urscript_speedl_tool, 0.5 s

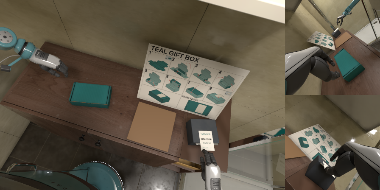R 306 690 66, 9 67 74, 2 -74 67, 12, tips 15 27 124, 15 66 126, 6 43 74. L -297 640 387, 17 98 -1, -98 17 8, 12, tips 15 -27 125, 16 -66 125, 7 -44 74. Base. Camera 797, 8 90 43, 100 -8 0

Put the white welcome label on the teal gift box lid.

speedl(in_tool([-0.068, -0.028, -0.019, -0.07, -0.04, -0.01]), a=5) # right
rq_move(223) # right
set_thumb([0.000, 0.000, 0.000]) # right
set_index([0.000, 0.000, 0.000]) # right
set_middle([0.000, 0.000, 0.000]) # right
speedl(in_tool([0.000, 0.000, 0.000, 0.00, 0.00, 0.00]), a=5) # left
rq_move(223) # left
set_thumb([0.000, 0.000, 0.000]) # left
set_index([0.000, 0.000, 0.000]) # left
set_middle([0.000, 0.000, 0.000]) # left
set_base([0.000, 0.000, 0.000])
